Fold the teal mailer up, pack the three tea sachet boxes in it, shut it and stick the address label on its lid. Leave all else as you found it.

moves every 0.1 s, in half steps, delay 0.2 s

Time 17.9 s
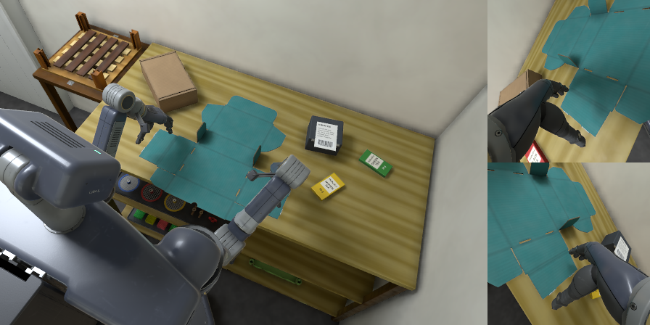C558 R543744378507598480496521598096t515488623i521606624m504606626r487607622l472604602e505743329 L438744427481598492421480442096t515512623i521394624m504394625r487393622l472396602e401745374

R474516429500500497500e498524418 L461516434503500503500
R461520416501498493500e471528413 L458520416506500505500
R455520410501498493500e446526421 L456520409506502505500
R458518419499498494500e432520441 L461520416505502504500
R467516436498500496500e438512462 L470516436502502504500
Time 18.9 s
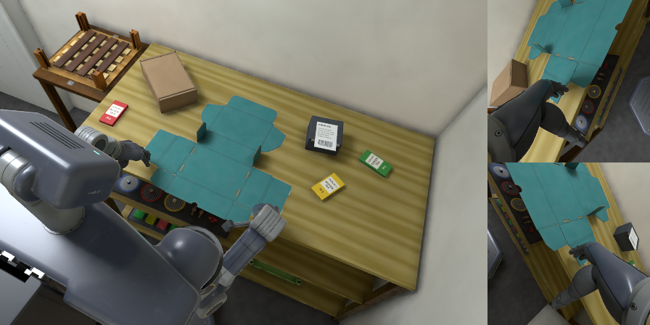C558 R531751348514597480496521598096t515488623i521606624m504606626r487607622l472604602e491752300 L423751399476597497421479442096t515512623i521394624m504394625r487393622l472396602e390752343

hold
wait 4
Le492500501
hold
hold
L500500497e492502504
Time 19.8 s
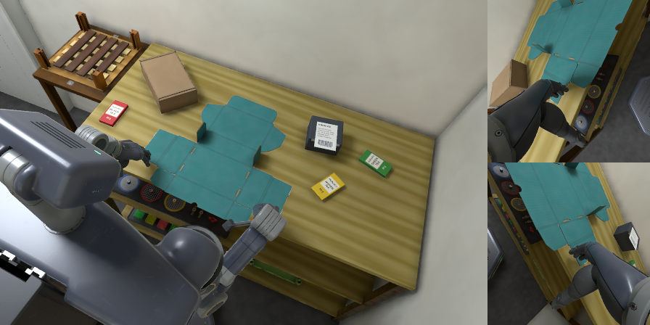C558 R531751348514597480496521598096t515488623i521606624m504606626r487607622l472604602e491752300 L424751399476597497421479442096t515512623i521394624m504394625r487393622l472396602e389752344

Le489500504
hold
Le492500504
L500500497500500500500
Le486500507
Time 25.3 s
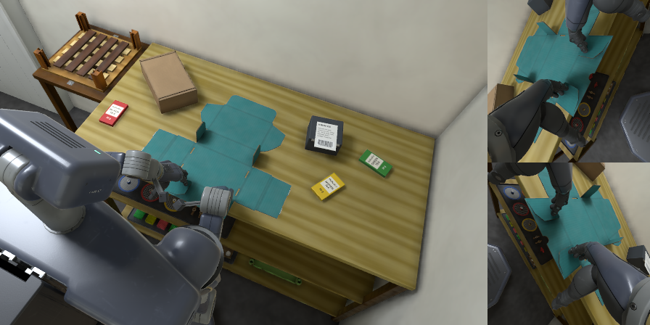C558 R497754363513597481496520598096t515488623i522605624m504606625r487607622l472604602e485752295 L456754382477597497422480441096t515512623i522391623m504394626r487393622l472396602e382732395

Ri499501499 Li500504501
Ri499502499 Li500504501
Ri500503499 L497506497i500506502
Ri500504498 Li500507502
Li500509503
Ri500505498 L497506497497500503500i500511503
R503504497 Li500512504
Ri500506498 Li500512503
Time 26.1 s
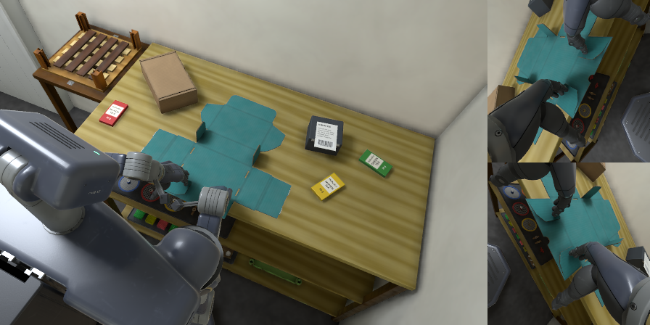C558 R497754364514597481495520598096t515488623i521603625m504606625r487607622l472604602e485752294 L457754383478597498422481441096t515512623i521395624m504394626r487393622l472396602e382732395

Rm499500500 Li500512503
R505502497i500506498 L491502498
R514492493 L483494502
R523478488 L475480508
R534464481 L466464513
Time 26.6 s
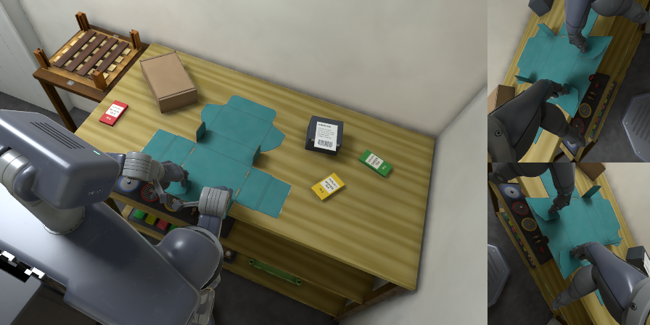C558 R498754363513597480495520598096t515488623i521609623m504606625r487607622l472604602e487752295 L455754383477597497422480441096t515512623i520406627m504394626r487393622l472396602e381732395

R542456478499500502500i501500500e592488517 L458456517i501500500e469478513
R546454479499500504500i500498501e624474504 L453456518497500497500i500493499e452464523
R549458478499502507500i500497501e635458488 L451458522494498495500i500489497e438454524
R553456477498504512500e626448477 L447454526491498495500i500489497e425446515
R555450478498502514500e604442478 L449448530489498494500e420442506
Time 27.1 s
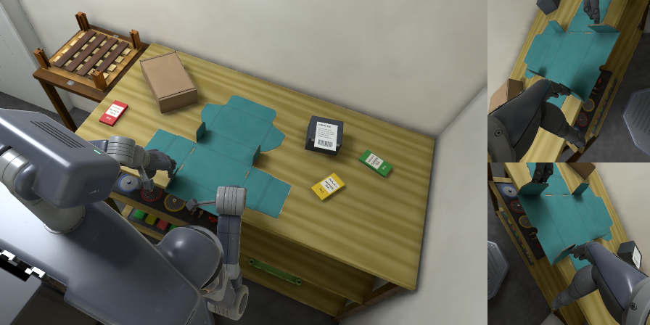C558 R509743358511597480495521598096t515488623i521607624m503606625r487607622l472604602e514747296 L444743388478598495422480441096t515512623i521401626m504394626r487393622l472396602e370724399

R543454489500502513500e577450489 L464454527491498492500e437444507
R526464500499502510500e556462502 L481464520492498494500i500499500e461452509
R512478505e530478507 L494478511e484472507
Re509492502
hold
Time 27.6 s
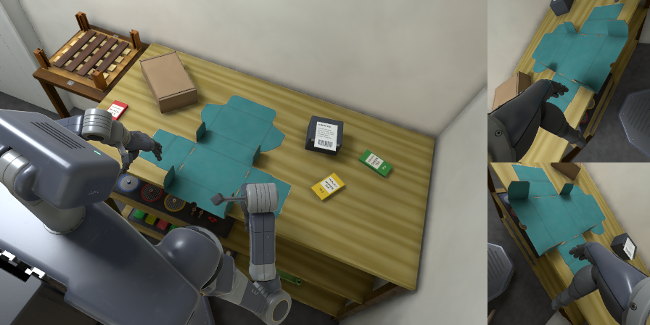C558 R519732356501598479495521598096t515488623i521606624m503606625r487607622l472604602e533735294 L436732394484598487422479441096t515512623i521394624m504394626r487393622l472396602e356712401

hold
L498500499
hold
R498502499
hold
hold
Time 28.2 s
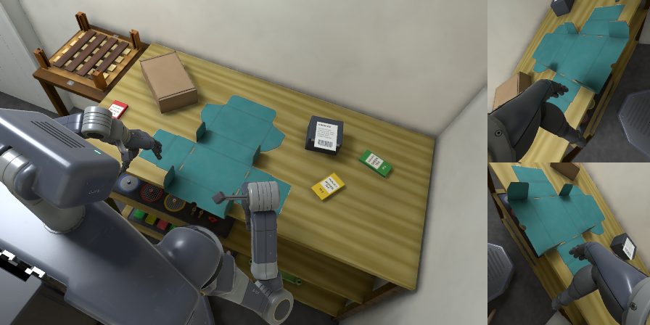C558 R519732356501598479495521598096t515488623i521606624m503606625r487607622l472604602e533735294 L437732394484598487422479441096t515512623i521394624m504394626r487393622l472396602e356712401

hold
R494500516503498500500t500508501i500487501m501492500r500492500l500494503e512490502 L505498494501504496500t500492501i500508501m500508499r500508500l500506503
R489502535506494499500t500511501i500484501m501488500r500488500l500491505e527478505 L510496491504512493500t500488501i500512501m500512499r500512500l500509505
R484502557509490502500t500514501i500486501m500488500r500488500e542464509 L519494487507518488500t500487501i500513501m500512500r500512500
R480504574512490502500t500513500i500488500m500488500r500488500l501494503e546456517 L524494484508524484500t500487500i500511500m500513500r500512500l501506503
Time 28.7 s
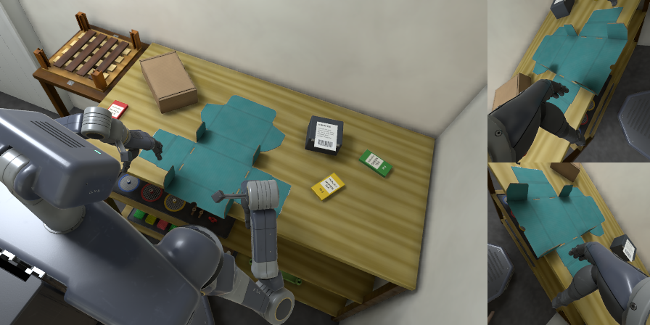C558 R518733360502598481493519598087t515495624i521594625m504599625r488599622l472599605e536733294 L438732394486598489419482445089t515505624i521402626m504401625r488400622l472401605e356712400

R479504581513488503500t500512500i500487500m500488500r500488500l501491503e533466532 L525494482508526481500t500487500i500511500m500513501r500512500l501509503
R478504583513488503500t500512500i500489500m500488500r500488500l501490502e514484546 L525492482509526479500t500493500i500504500m500507500r500507500l501509502
R478504583514488502500t500511500i500495500m500488500r500489500l500489501 L524492484511526481500t500487500i500505500m500503500r500506500l500508501
R479504581514488502500t500504500i500497500m500495500r500495500l500495500 L524494481508526481500t500498500m500503500l500503500
R479504579514488502500t500503500m500496500r500496500l500495500e488506552 L529500475507522480500t500491500i500505500r500504500l500503500
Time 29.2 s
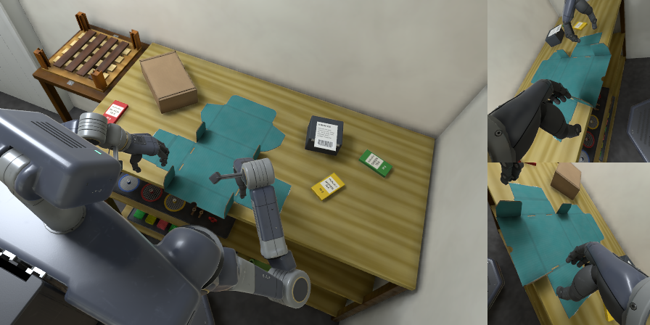C558 R512734383501600491482509598051t515513624i521578625m504581625r488581622l473585609e543725304 L446730390501600499406501465059t515489624i521415626m504415625r488415622l473414609e353717395

R480508571512490502500t500501500m500499500l500496500 L534506466507518480500t501477496i500514499m500509499r500502500
R485520553507494501500t500510499i500494499m500496499 L536512460505514478500t500497500i500502500m500501500
R489530532506496499500t500502500i500498500m500499500 L539516457505512478500t500508500i500498500
R492536519i500501500 L537520458505510478500
R493538515 L534524463504510480500i500497500m500499500e490524453
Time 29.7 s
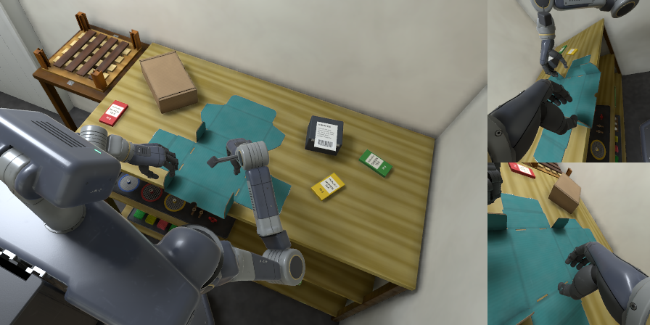C558 R508739400501600499474501597038t515521624i521573625m504575625r488577622l473579609e540727314 L456733381521598503404521481043t515479624i521422626m504420625r488418622l473417609e353728386

R491540514t500498500 L527536473503506487500
R491540514 L523550482501502493500
R491540514 L520556488499500494500
R493538512 L516556490
R494530511 L512546492500500497500
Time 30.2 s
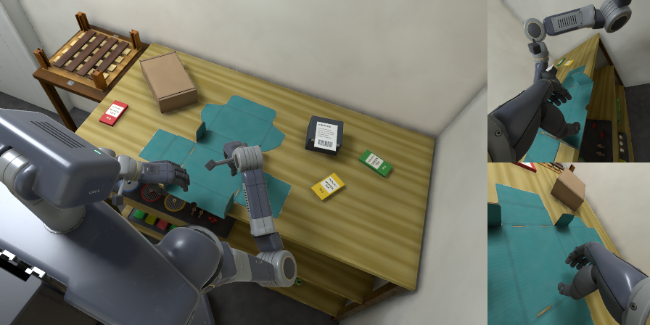C558 R506750404500600500474501596044t515517624i521576625m504576625r488577622l473579609e536731313 L464744375532595504406533486052t515487624i521419626m504419625r488418622l473417609e351733375

R496520507 L509534492
R497510503 L504518495501500498500
hold
hold
hold
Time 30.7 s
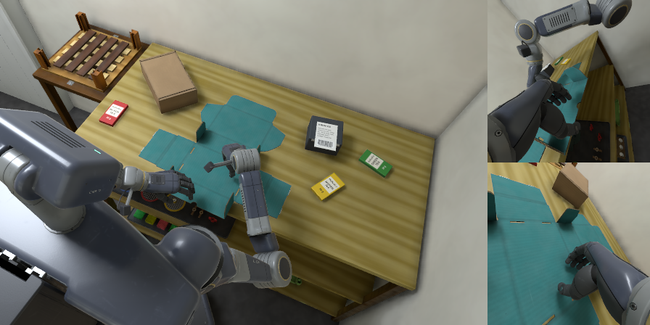C558 R505755406500600500474500596044t515517624i521576625m504576625r488577622l473579609e534733313 L466751374534594505407534487052t515487624i521419626m504419625r488418622l473417609e350733372

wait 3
R500498497
hold
hold
R498504499 L502510501
R500512500 L505522504
R501520498 L509534508
R500522497 L512540510
R500520497 L511532512
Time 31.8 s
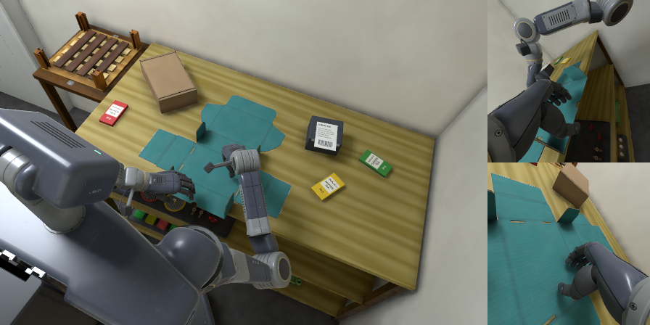C558 R505757406500600500474500596044t515517624i521576625m504576625r488577622l473579609e533734312 L467755374534594505407534487052t515487624i521419626m504419625r488418622l473417609e350733372

R500516497e499500494 L510518516
R501518498 L510508519
L510502519
Rm500501500 L507500516
R500518497 L505500512e507504504
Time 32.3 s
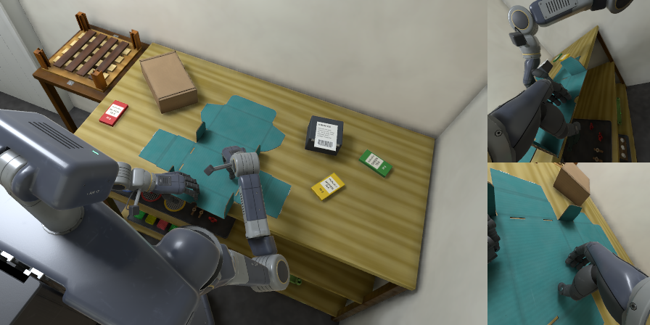C558 R505759406500600500474500596044t515517624i521576625m504576625r488577622l473579609e533734312 L470761379534594505407534487052t515487624i521419626m504419625r488418622l473417609e352733374

Rt500501501 L504496508e504506501
Ri501501501m500502501 L503488505t497499500e503502503
Ri501501501 L503480505t496498500e505500507
L502474507t495497500e505498509
Rm500501500 L504468511t494496500e508498515
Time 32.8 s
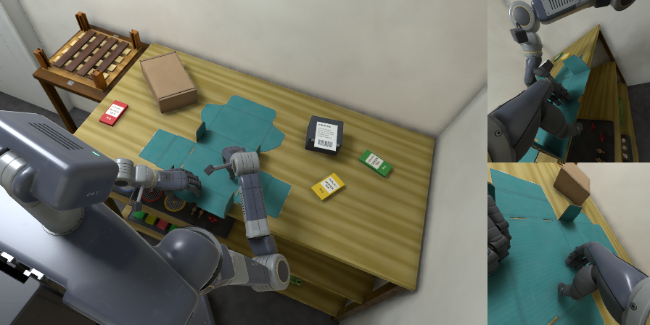C558 R505758406501600500474500597044t515517624i521576625m504576625r488577622l473579609e533734312 L471759381534594504407534487056t518490624i521419626m504419625r488418622l473417609e353734375

L506462515500502503500t494494500e516498521
Ri500501500 L505462522499500507500t494493500e527496533
R500518497499500502500t499499500m500499500 L508466528498500514500t494491500
L510474535498500524500t494491500
Rt498497500i501499500 L513480537496500530500t494490499
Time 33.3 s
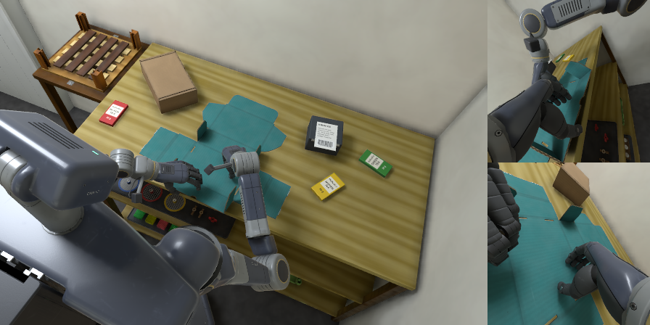C558 R505758407500600500474500597043t516519625i521578626m504577625r488577622l473579609e533734312 L472751384530595504406530486057t517492625i521419626m504419625r488418622l473417609e359733383

R499518494 L518488538496502533500t494490499
Rt498495501i501498500 L519496539496502536500
L516506537497500534500
Rt498494501m500499500 L514516530497500529500t495494499
Rt498493501i500497500 L510528519498500522500t496496499
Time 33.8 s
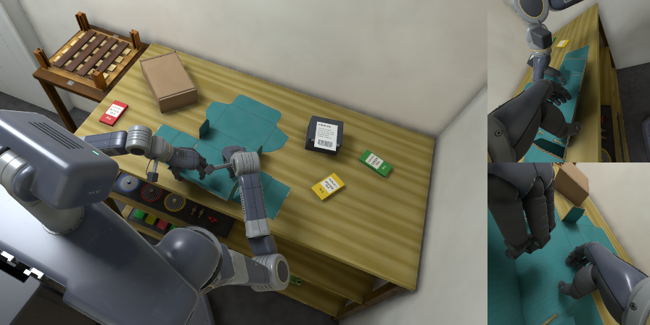C558 R505758407500600501475499597042t515521624i521578626m504577625r488577622l473579609e533734312 L474748394500600499401500486051t514485624i521419626m504419625r488419622l473417609e377722403

Rt498492501 L505538512498500514500
L502538507t498498500
Rt498491501i500497500 L500532503t499500500
L499522502t500501500
Rt498490501 L500516500t500501500
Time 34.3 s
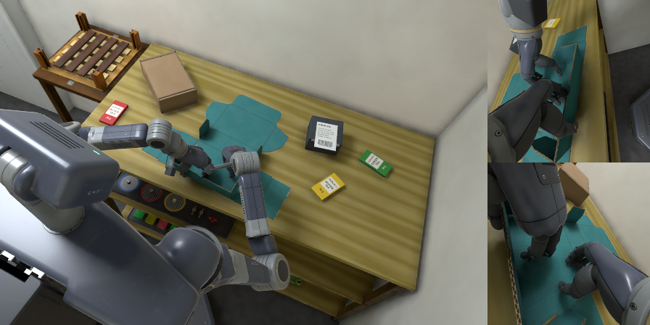C558 R505758407500600500474499597041t515520624i521577626m504576625r488577622l473579609e533734312 L476756397486599497402486486049t512483624i521419626m504419625r488419622l473417609e382721404

Rt499489500m500501500 Lt501501500
hold
Rt499488500 Lt501500500
Lt501500500i500498500
Rt500491501
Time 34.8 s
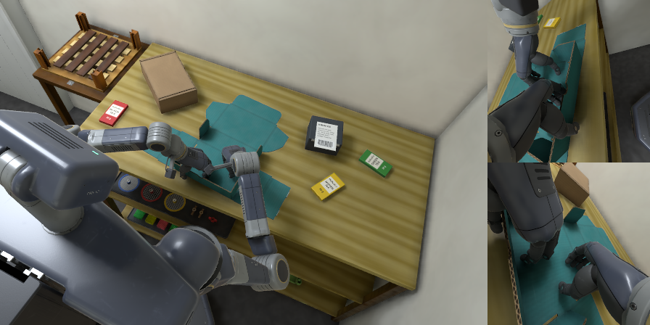C558 R505758407500600501474499597044t514518624i521576626m504576625r488577622l473579609e533734312 L476758397488599498402487486051t514486624i521421625m504419625r488419622l473417609e382722404

L498512506499502504500i501497500
Rt501496501 L498512509499504504500t500499501
Rt501504500i500496499m500498500 L497512516500508503500
Rt501509499i500494499m500497499 L496512520500508503500t499499501i500496501m499499501
Rt501510499 L496510520500506503500i499496501
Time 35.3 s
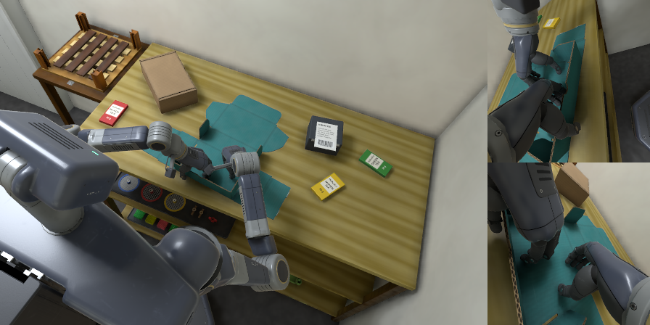C558 R505758407500600501474499597046t514516624i521577626m504577625r488577622l473579609e533734312 L476758397487599498402487488052t516488624i522421625m504420625r488419622l473417609e382722404

Rt501508499i500497500m500498500 L496512517499504504500m499498501
Rt501505500i500498500m500500501 L496512515
Rt501503500i500499500 L495512512500500503500i498496500
Rt501502500m500501500 L494512511500500503500t498500499i498496500
Ri499500500m500502500 L495512509i497497500
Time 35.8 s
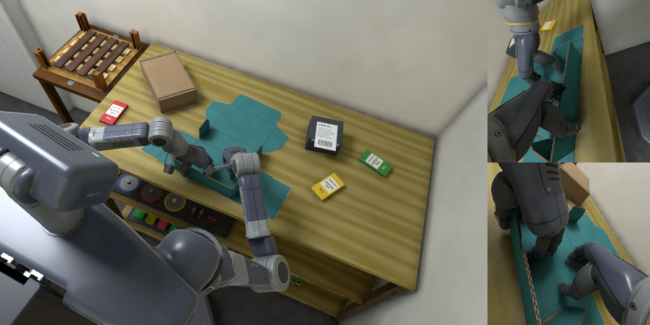C558 R505759406500600500474500597040t514519624i521574625m504574625r488577622l473579609e533734311 L476757400487599499401487493052t516487625i522419626m504420625r488419622l473417609e381721404

R500516500t501501500i500501500
R502506501t501501500m500502500l500501500 Lm500498500
R503494503t501498500i500503500m500503500r500501500
R505474504t500497501i500504501l500502500
R506454502500502500500m500502500r500502500 Lt498500500i500499501
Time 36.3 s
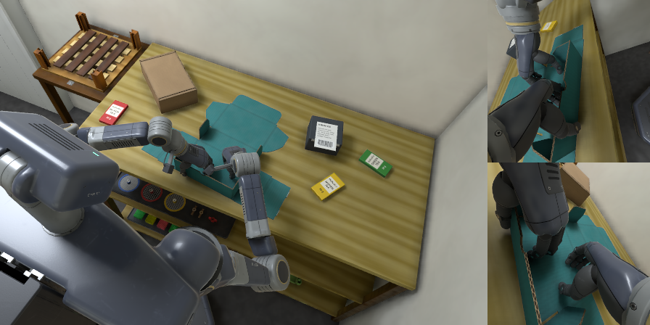C558 R506758406500600500474500597041t515519624i521575625m504575625r488577622l473579609e533734312 L476758400488599499401488493054t515487624i520418625m504419625r488419622l473417609e381721404

R511448506498512499500r500501500
R517452511497526500500t500499500
R522456518497540500500 Lm500501500
R525458520494550501500e512472541 Li501500500
R526460522493554499500e512466549 Le503494505
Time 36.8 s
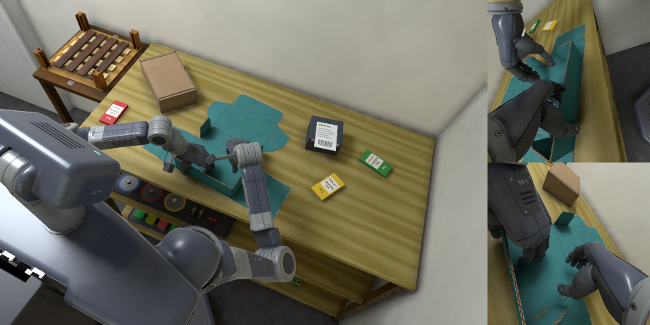C558 R509747409499600498488502599048t515516625i521579626m504578625r488579622l473581609e537728319 L476757401488599499401488493055t515487624i520418626m504417625r488419622l473417609e381721404

R528460523493554499500e506466552
R528462523494554501500e501466552 Li501500500
R527466520492556501500e498464553 Lm500501500
R524478518489554501500
R521492515487552500500 Lt499499500i501501500
